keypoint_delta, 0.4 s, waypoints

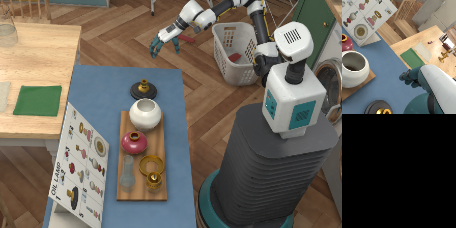R 76 1060 1358, -3 100 -3, -93 -4 -37, 96, tips 15 -12 123, 21 106 124, 4 106 125, -13 107 122, -28 104 102. Base. Camera 2121, 7 73 68, 100 -9 0

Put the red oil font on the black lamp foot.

R498517516484505508497494481
